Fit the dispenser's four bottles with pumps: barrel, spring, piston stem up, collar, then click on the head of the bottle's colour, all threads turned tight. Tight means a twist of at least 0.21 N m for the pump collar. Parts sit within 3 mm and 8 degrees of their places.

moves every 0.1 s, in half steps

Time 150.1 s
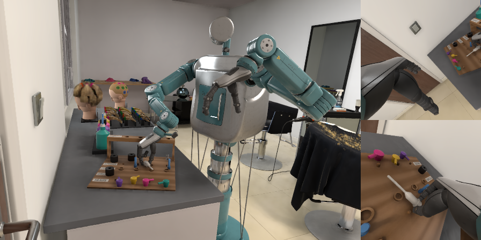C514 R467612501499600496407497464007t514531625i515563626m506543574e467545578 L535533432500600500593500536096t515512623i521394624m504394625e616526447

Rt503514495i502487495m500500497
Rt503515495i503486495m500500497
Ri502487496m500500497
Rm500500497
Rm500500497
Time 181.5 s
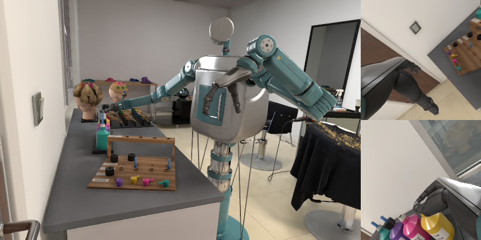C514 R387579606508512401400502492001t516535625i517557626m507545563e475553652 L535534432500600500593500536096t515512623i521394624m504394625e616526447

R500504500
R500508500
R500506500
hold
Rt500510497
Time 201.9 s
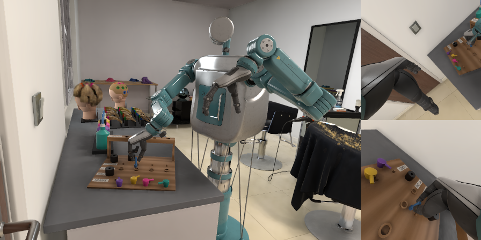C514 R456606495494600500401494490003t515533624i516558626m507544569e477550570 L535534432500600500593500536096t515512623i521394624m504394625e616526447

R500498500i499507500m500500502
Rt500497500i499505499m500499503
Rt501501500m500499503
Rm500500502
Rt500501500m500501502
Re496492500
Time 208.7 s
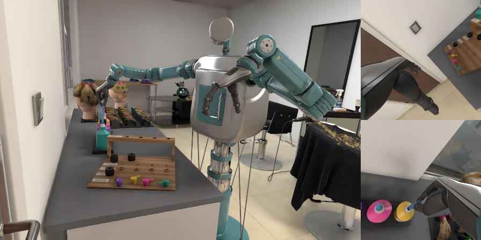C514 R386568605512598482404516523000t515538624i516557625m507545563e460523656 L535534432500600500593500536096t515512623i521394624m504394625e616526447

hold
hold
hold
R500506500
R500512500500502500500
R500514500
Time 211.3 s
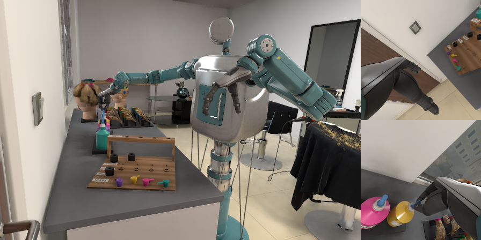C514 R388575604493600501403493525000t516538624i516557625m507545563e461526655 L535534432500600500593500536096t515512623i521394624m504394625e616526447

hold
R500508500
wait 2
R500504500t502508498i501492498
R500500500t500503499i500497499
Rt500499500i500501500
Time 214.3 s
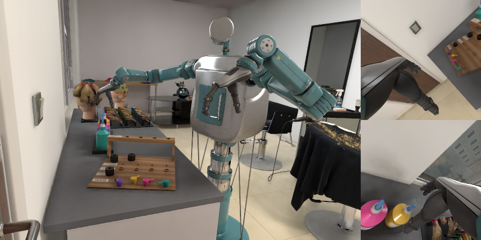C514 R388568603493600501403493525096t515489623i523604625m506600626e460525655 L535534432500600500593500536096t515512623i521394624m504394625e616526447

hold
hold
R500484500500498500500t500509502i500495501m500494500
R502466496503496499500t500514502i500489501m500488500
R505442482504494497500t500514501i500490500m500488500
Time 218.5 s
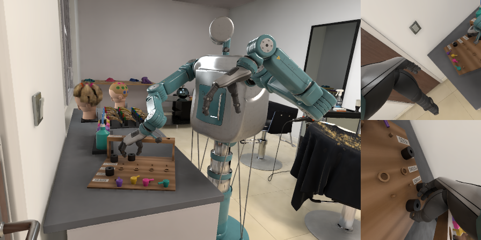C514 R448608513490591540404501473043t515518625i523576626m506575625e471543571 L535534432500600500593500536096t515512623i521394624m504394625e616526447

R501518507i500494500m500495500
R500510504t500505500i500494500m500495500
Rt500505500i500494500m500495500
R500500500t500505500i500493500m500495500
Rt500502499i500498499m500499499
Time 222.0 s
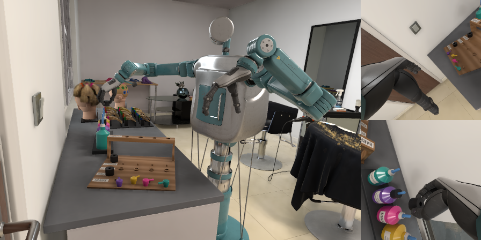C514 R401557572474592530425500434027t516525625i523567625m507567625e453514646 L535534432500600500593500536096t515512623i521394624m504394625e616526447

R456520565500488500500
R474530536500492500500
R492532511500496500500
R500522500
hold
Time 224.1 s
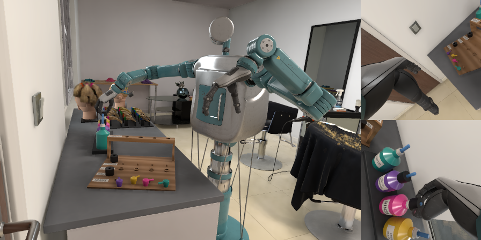C514 R394575583474593527430501428027t514525624i524567625m506567625e457518651 L535534432500600500593500536096t515512623i521394624m504394625e616526447

R498520499
R498524499e497500494
R500522500t503515496i498492498m500494498
R500514500t501505499i499497499m500498499
Rt500499500i500501500m500501500
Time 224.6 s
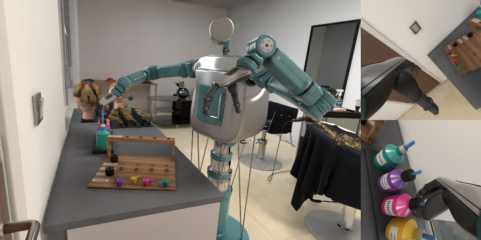C514 R394580583474593527430501428028t514525624i524567625m506568625e456518650 L535534432500600500593500536096t515512623i521394624m504394625e616526447

Rm500501500
Rt500499500i500502500m500502500
Rt500498500i500502500m500502500
Rt500495500i500506500m500506500
Rt501492500i500509500m500509500
Rt501494500m500507500
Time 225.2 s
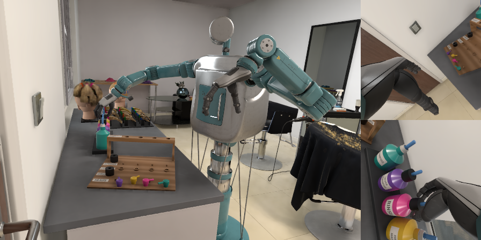C514 R394580583474593527430501428041t514518625i524574625m506575625e456519650 L535534432500600500593500536096t515512623i521394624m504394625e616526447

hold
hold
hold
R499498502498500499500
R497498501494500494500
R496498503489500487500
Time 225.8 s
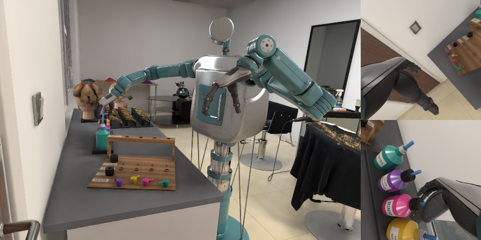C514 R394580583477594524431501428048t515515625i524578625m506579625e456518651 L535534432500600500593500536096t515512623i521394624m504394625e616526447

R496500503483500482500
R497500505479502480500
R497500505479500480500
R495498504479500480500
R494498503481500481500
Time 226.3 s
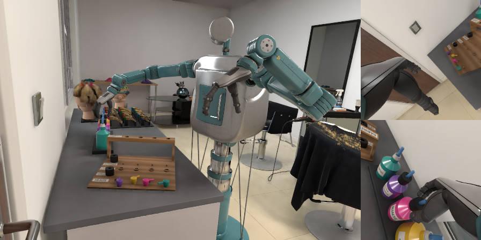C514 R393580583495600506430500428048t515515625i524578625m506579625e457517653 L535534432500600500593500536096t515512623i521394624m504394625e616526447

R496498503485500485500t500502500i500498500m500498500
R499500502490498493500t501506500i499498500
R500500500496494498500t500502500
R500500500500492500500i500499500
R500500500500486500500
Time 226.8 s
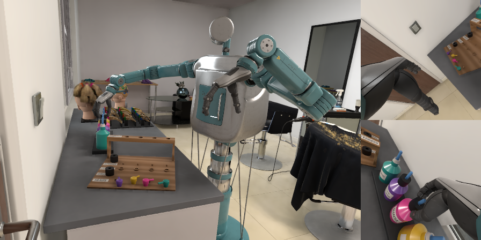C514 R393579583500600500434500425044t515518625i524576625m506577625e458518653 L535534432500600500593500536096t515512623i521394624m504394625e616526447

R502502501501462498500
R502502501503438499500
R498500499500426500500
R498500499500422500500
R501500498500420500500
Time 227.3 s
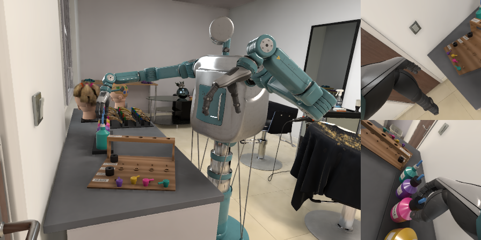C514 R393580583500600500487501401044t515518625i524576625m506577625e454521645 L535534432500600500593500536096t515512623i521394624m504394625e616526447

R501500498500422500500t500502500i500497500m500498500
R500500500499440502500t500505500i500495500m500495500
R500500500502460501500i500495500
R499498502502480501500t500505500i500495500m500495500
Rt500505500i500495500m500495500
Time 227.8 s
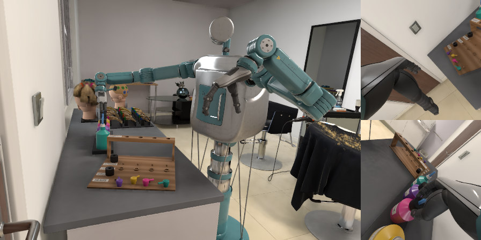C514 R393579583500600500527500404033t515523625i524570625m506571625e449523628 L535534431500600500593500536096t515512623i521394624m504394625e616526447

Rt500505500i500495500m500495500
Rt500500499i500494500m500495500
R500502500500504500500t500508498i499496499m500497499
R497502501502530501500t501519495i498492497m500493497
R499502502502562501500t503529491i498489496m500490495e522492591
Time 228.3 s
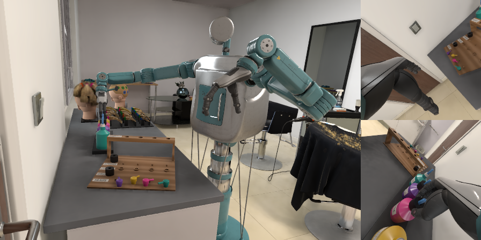C514 R393580583500600501513501401027t515525624i524567625m506567625e450523632 L535534431500600500593500536096t515512623i521394624m504394625e616526447

R499500502500578500500t502527491
R500500500498582499500i498487496m500489496
R500500500497582501500t502525492
R500500500499578502500
R500500500500576500500
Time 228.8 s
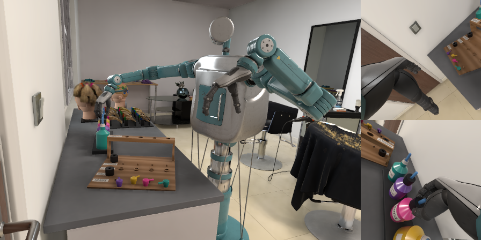C514 R393580583500600501443501418026t515526624i524567625m507568625e457519651 L535533432500600500593500536096t515512623i521394624m504394625e616526447

R500500500498574499500
R500502500498576499500
R500500500500582500500
R500500500499588502500
R498502499499596502500
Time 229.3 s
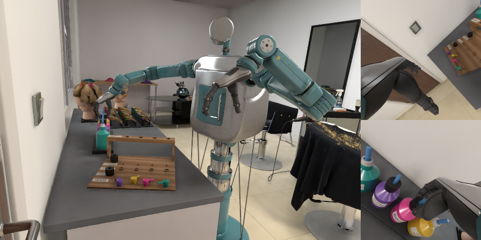C514 R394580583500600500402500478026t514526624i524567625m507568625e457519651 L535534432500600500593500536096t515512623i521394624m504394625e616526447

R498500499500602500500
R498500499500604500500
R497500501500604500500t505525492e473514415
R499500502500604500500
R499500502502604501500
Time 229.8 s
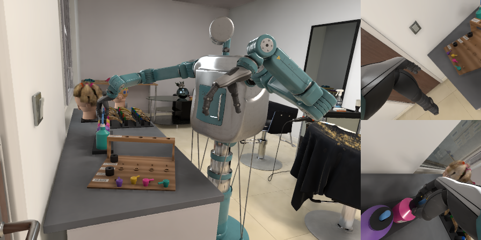C514 R393580583500600499426500567026t515526624i524567625m506568625e450524632 L535533432500600500593500536096t515512623i521394624m504394625e616526447

R498500499503604499500
R498500499501602498500
R500500500500600500500
R502500501500576500500t502513497i499493499m500494498
Rt501500500i500500501m500499500
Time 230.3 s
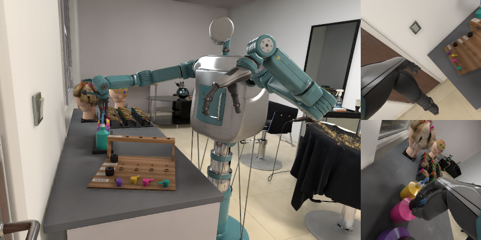C514 R393580583500600500493500600027t515526624i524567625m506568625e449526606 L535534431500600500593500536096t515512623i521394624m504394625e616526447

R502500501500502500500t500499500i500501500m500501500
R500500500500490500500t500499500i500501500m500502500
R500502500501468498500t500499499i500502499
R500502500501430498500t500498500i500503500m500503500e496496580
R499500502500400500500t500493500i499508500m500508500
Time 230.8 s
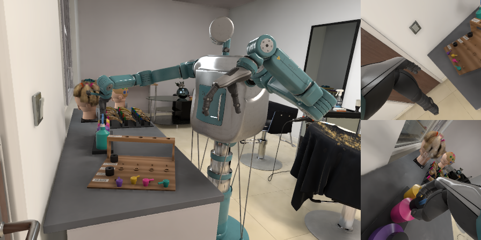C514 R393580583500600501461499592034t515522624i524571625m506571625e448526613 L535534431500600500593500536096t515512623i521394624m504394625e616526447

R501500503500392500500t500494500i499506500m500508500
R503500499498392499500m500504500
R501500498499392497500
R501500498501392498500m500499500e524474595
R500500500498390499500
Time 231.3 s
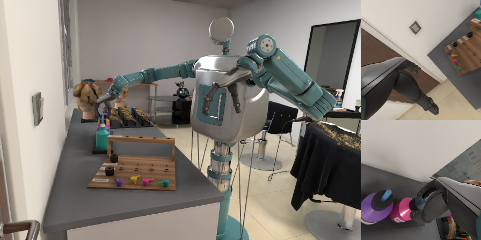C514 R393580583500600501401500515045t515517624i523576625m506577625e452522641 L535533432500600500593500536096t515512623i521394624m504394625e616526447

R500500500498394499500
R500500500498400499500
R498498499498408499500e514482533
R496498498498418499500
R496498500498424499500
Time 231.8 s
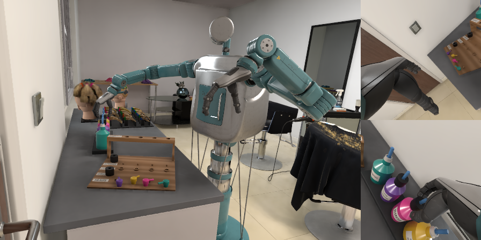C514 R394580583500600501424501435045t515517624i523576625m506577625e457517653 L535534432500600500593500536096t515512623i521394624m504394625e616526447

R497498501498426499500
R498498499498426499500
R498500499500426500500
R500502500500422500500
R501500498500412500500
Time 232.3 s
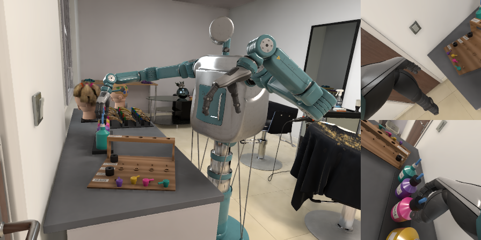C514 R393580584500600501483501401045t515517624i523576625m506577625e454521646 L535533432500600500593500536096t515512623i521394624m504394625e616526447

R501500498500410500500t500502500i500497500m500497500
R502498496499432502500t500505500i500495500m500495500
R501498498500458500500m500495500
R499500502502480501500t500504500i500495500m500495500
Rt500503500i500495500m500495500
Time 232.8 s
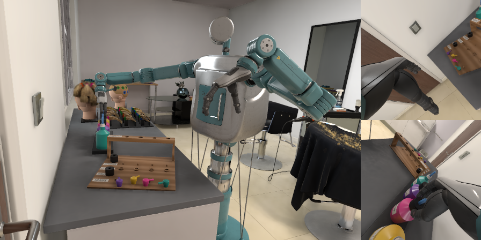C514 R393580583500600500528500404033t515522624i523570625m506570625e449523628 L535534432500600500593500536096t515512623i521394624m504394625e616526447

R500500500t500503500i500495500m500495500
Rt500503500i500495500m500499500
Rt500499500i500499500
Rt500509498i500496499m500495498
Rt501518495i499492497m500490496
R499500502
Rt501517496i499491498m499490497
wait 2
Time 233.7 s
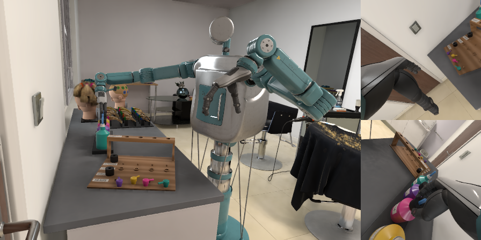C514 R393580583500600500528501404027t516525624i524566625m506567625e449523628 L535534431500600500593500536096t515512623i521394624m504394625e616526447

R499500502500534500500t501517496e509494555
R499500502500566500500
R503500504498580499500t501521494i498489497m500490496
R501502503498582499500t502523493i498488496m500488495
R501502503500584500500t502524493i498487496m500487495
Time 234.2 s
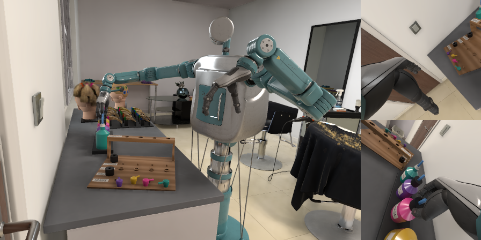C514 R393580583500600501483501402027t515525624i524566625m506568625e454520646 L535533432500600500593500536096t515512623i521394624m504394625e616526447

R501500503500580500500
R503502504500576500500
R503502504500576500500
R504502502500580500500
R502502501499582502500
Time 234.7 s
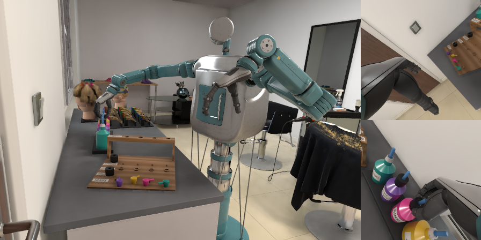C514 R393580583501600501422501437026t515526624i525566625m506567625e457517653 L535534431500600500593500536096t515512623i521394624m504394625e616526447

R502502501499590502500
R500502500500598500500
R500502500500604500500t504523492i497487496e474514438
R500500500499606502500
R500500500502606501500
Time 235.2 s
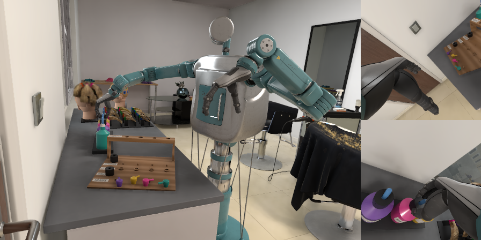C514 R393580583500600500404500529026t516525624i524566625m506567625e452521640 L535534432500600500593500536096t515512623i521394624m504394625e616526447

R500500500502604501500
R500500500502604501500
R502500501500604500500e489510399
R503500499500600500500
R501500498502594501500
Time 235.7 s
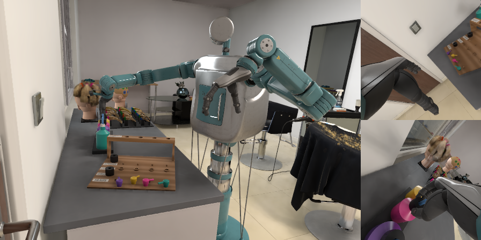C514 R393580584500600500468500595027t516525624i524566625m506567625e448525615 L535534432500600500593500536096t515512623i521394624m504394625e616526447

R501500498502576501500t501516496i499492498m500492498
R501500498500540500500t500504499i500498499m500498499e504488450
R501500498500506500500t500499500i500501500m500501500
R500500500500492500500t500498500i500501500
R500500500500478500500t500498500i499501500m500501500
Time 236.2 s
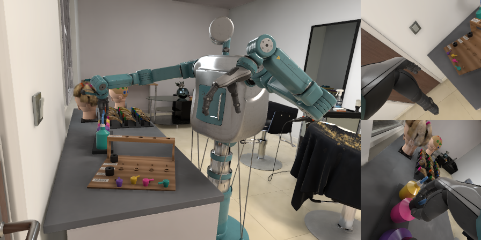C514 R393580584500600500501500600030t516524624i524568625m506569625e449524604 L535533432500600500593500536096t515512623i521394624m504394625e616526447

R500500500500444500500t500498500i499502500m500502500
R500500500500412500500t500494500i500508500m500507500
R500502500500398500500t499495500i500508499m500508499
R500500500500392500500i500505500m500505500e507484606
R500500500501390498500
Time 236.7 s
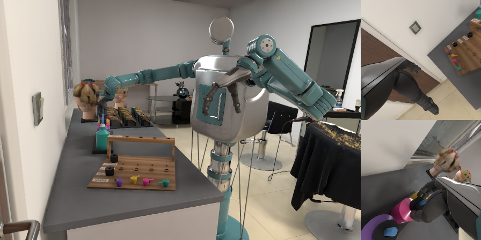C514 R393580583499600500438499579043t516518624i524576625m506576625e449523627 L535533432500600500593500536096t515512623i521394624m504394625e616526447

R502500501499390497500
R502500501498390499500
R500500500498392499500
R500500500498396499500e523474562
R498500499498402499500
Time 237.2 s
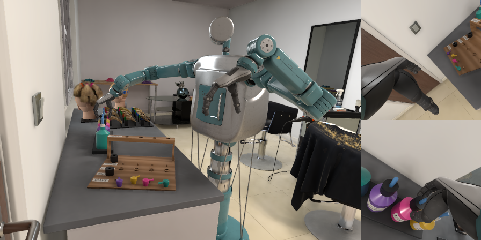C514 R394581584500600501401500489044t515517624i524576626m506577625e456518649 L535533432500600500593500536096t515512623i521394624m504394625e616526447

R498498499498412499500
R497498501498422499500
R497498501498428499500
R497498501500428500500
R498500499500426500500
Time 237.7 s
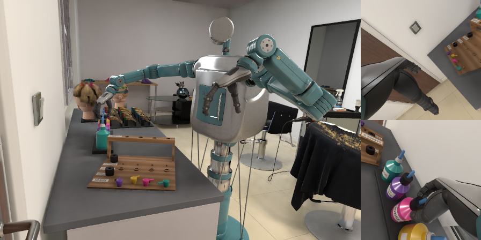C514 R393580584500600501441501419044t515517624i524576626m506577625e457517652 L535533432500600500593500536096t515512623i521394624m504394625e616526447

R498500499500426500500
R499498497500420500500
R501500498500410500500
R501500498498416499500t500504501i500495500m500495500
R501500498498440499500t500505501
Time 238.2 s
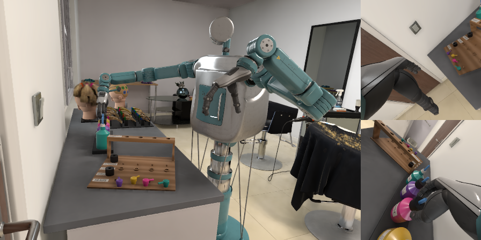C514 R393580583500600500511500401043t515518624i524575626m506576626e451522635 L535534432500600500593500536096t515512623i521394624m504394625e616526447

R500500500500466500500i500494500m500495500
R499500502502484501500t500505500i500494500m500495500
Rt500506500i500494500m500495500
R500500500502500501500t500501500i500494500m500495500
Rt499502500i500498500m500499500
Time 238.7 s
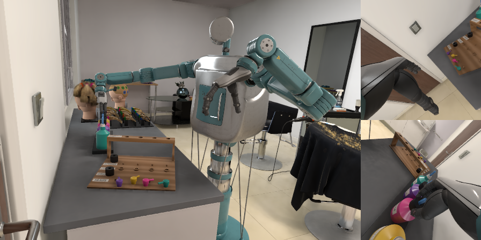C514 R393580583500600500527500404030t516523625i524567626m506568626e449522628 L535533432500600500593500536096t515512623i521394624m504394625e616526447

Rt500511497i500495498m500496498
R499502502500514500500t501522494i499491497m500492497
R497502501500544500500t502529490i498487496m500488495
R499500502500570500500t502527491
R500500500499582502500t502527491i498486496m499487495
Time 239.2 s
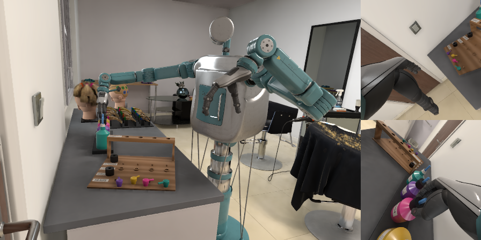C514 R393580584500600501498501400027t516526624i524567625m507568625e452522640 L535533432500600500593500536096t515512623i521394624m504394625e616526447

R500500500499584502500
R500500500500582500500
R499500502500578500500
R500500500498576499500
R500502500498576499500
